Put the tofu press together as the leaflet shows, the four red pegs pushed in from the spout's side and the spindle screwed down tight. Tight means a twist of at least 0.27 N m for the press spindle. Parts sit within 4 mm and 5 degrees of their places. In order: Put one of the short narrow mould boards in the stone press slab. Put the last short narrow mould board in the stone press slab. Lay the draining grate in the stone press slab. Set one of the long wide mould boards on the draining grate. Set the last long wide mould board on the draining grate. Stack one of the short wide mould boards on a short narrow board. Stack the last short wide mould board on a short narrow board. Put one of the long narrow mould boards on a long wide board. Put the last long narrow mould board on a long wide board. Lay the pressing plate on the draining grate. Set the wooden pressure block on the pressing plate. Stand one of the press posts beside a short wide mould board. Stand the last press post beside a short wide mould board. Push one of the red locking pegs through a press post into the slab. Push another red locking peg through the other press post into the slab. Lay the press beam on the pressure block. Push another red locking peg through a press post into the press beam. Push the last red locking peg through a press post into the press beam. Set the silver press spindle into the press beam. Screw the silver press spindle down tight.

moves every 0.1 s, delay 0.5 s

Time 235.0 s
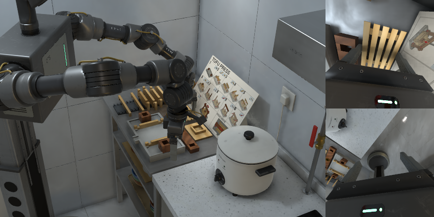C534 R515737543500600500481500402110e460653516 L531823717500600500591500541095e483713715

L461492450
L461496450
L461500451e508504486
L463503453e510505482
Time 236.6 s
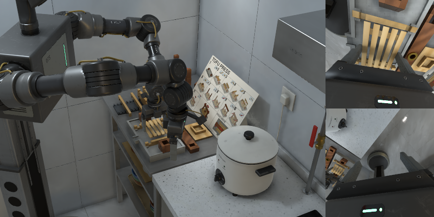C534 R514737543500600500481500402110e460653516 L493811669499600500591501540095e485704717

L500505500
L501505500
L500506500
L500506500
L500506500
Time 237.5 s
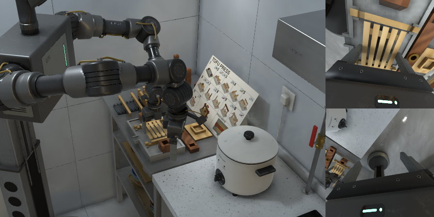C534 R514737543500600500481500402110e460653516 L493814668500600500591500541095e485706716

L500506500
L500506500
L500504500
hold
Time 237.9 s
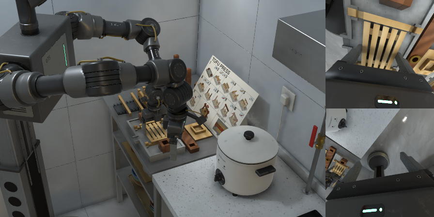C534 R514737543500600500481500402110e460653516 L493816668500600500591500541095e485707715

L499500500
hold
L500500500
hold
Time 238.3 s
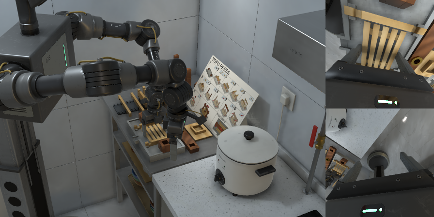C534 R514737543500600500481500402110e460653516 L494818668500600500591500541095e485709715

hold
hold
L500500500500500500511
hold
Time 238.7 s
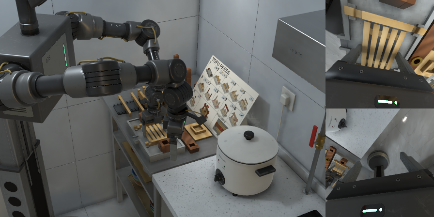C534 R514737543500600500481500402110e460653516 L493818668500600500591500541095e485709715

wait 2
L499496500
L499489501
L499481508501500500500
L498476519
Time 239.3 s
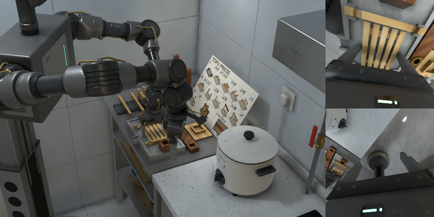C534 R514737543500600500481500402110e460653516 L494818668500600500591500541106e485709715

L497476534503500501500
L495480548505501502500
L494486558506501503460
L494491562506500503460
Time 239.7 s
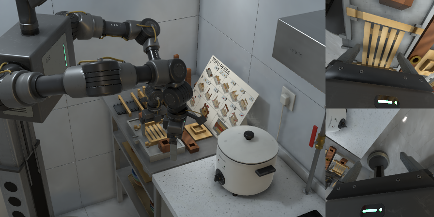C534 R514737543500600500481500402110e460653516 L493815669500600500591500541106e485708715

L493494564506500503460e477488533
L494496563506501502460e477488530
L493498563506501502460e477490527
L493500563506500503460e475496526
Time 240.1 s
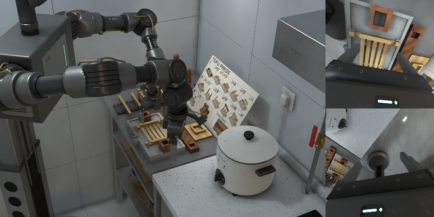C534 R514737543500600500481500402110e460653516 L492806684499600505591499540106e481700726

L493501563506500503463e474502524
L494503562506501502500
L495505556506501502500
L495508546
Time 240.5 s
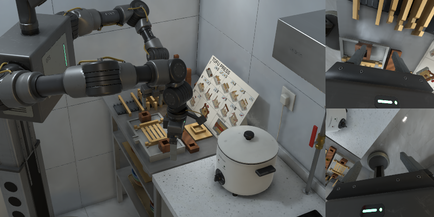C534 R514737543500600500481500402110e460653516 L489804710495599513592499540067e471695740

L497509533502500501500
L499510520
L499508510501500500500
hold
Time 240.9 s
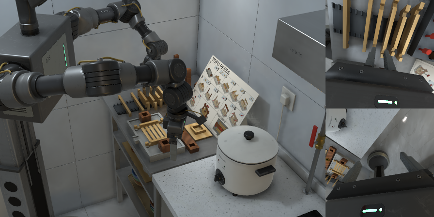C534 R514737543500600500481500402110e460653516 L487805736492597521592500539023e461694750

L500501500
hold
hold
hold
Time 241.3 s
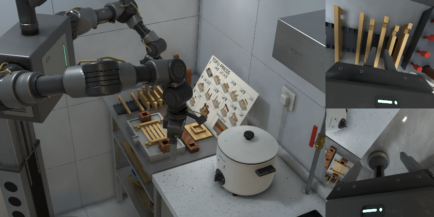C534 R514737543500600500481500402110e460653516 L485809749490597523592500539023e457696752

L500506499
L500513499
L499519499
L500521500
L500519500
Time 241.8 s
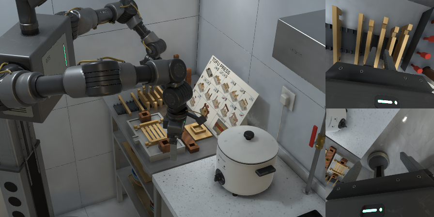C534 R514737543500600500481500402110e460653516 L485810749490597524592500539023e457696752

L500514500
L500508499
Le497505501
hold
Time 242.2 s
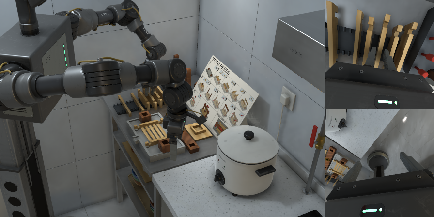C534 R514737543500600500481500402110e460653516 L485815749490597524592500539023e459699751

hold
hold
L500500501500500499477
hold
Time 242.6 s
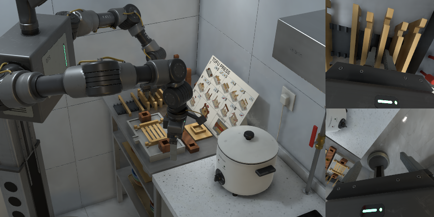C534 R514737543500600500481500402110e460653516 L485821749490597524592500539023e460703748

L499500500500500500500
hold
hold
hold
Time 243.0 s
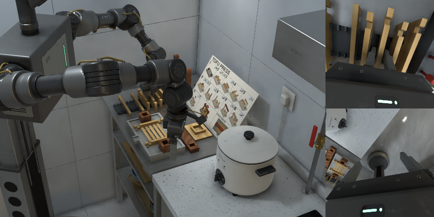C534 R514737543500600500481500402110e460653516 L485821749490597524592500539023e460704749

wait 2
L500492500
L500483499
L500472498
L499466494
L499463480
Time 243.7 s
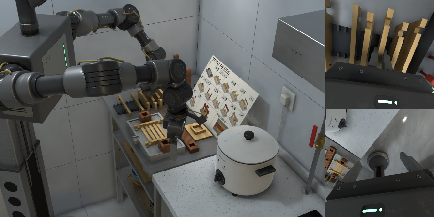C534 R514737543500600500481500402110e460653516 L485821749491597524592499539011e459704749

L498465464
L497472448501499501500
L497481439
L497488434e534501471
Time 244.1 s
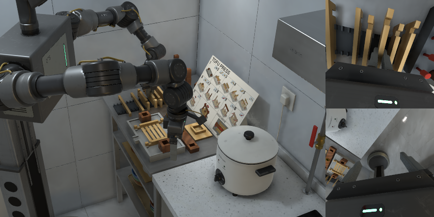C534 R515737543500600500481500402110e460653516 L485814749491597524592499539011e457700751

L496493433e539498464
L496497435500499501500e541498457
L496500434e540501452
L496501434e539501444
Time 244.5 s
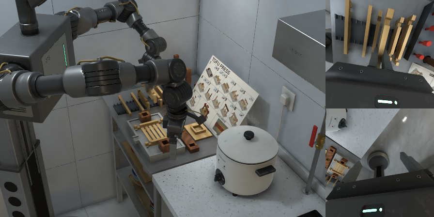C534 R514737543500600500481500402110e460653517 L484801736491597524592499539011e458695752

L495503435e534503443
L496506437e528508442
L496510439499499500500e523509441
L496514447e518507444
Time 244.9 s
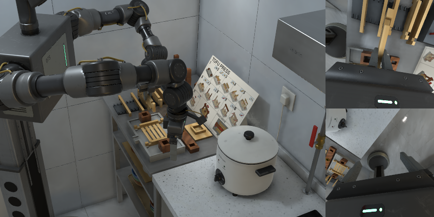C534 R514737543500600500481500402110e460653516 L483797709490596524592499540011e474695737

L497516459e511509455
L498516475
L499515488
L500509496
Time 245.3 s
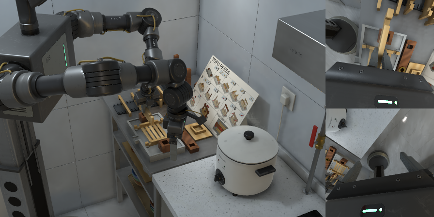C534 R515737543500600500481500402110e460653516 L482799682490596525591499541011e488697714

L500504499500500500500
hold
hold
hold
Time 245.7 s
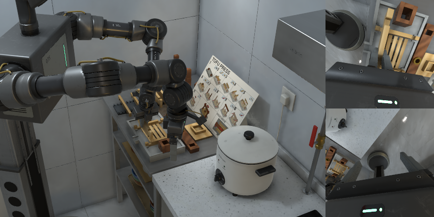C534 R514737542500600500481500402110e460653517 L481805664489596524591500541011e493701695

hold
L499501500499500500500
L498502500
L499504500
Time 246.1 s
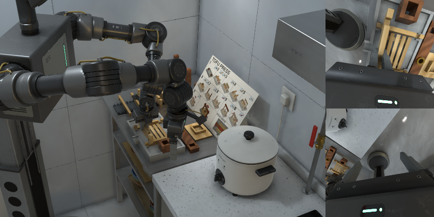C534 R514737543500600500481500402110e460653516 L481807663489596524591500541011e493703693

L500505500
L500506500
L500506500
L500505500
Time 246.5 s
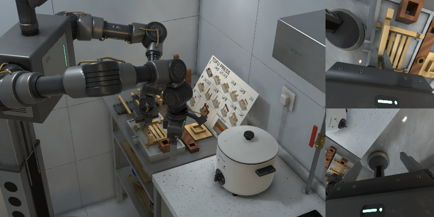C534 R514737543500600500481500402110e460653516 L481807663489597524591500541011e493703693

L500505500
L499505500
L499506500
L500506500
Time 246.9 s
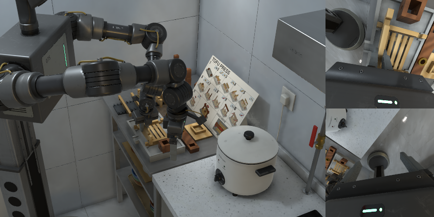C534 R514737543500600500481500402110e460653516 L480810663489597523591500541011e493704693

L500505500
L500505500
L499504500
hold
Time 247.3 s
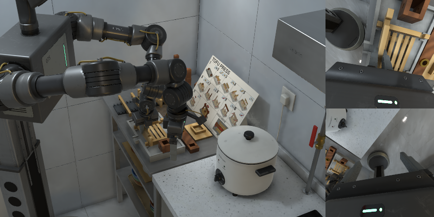C534 R514737543500600500481500402110e460653516 L480812663489597523591500541011e492706693

hold
hold
L500500500500500500511
hold
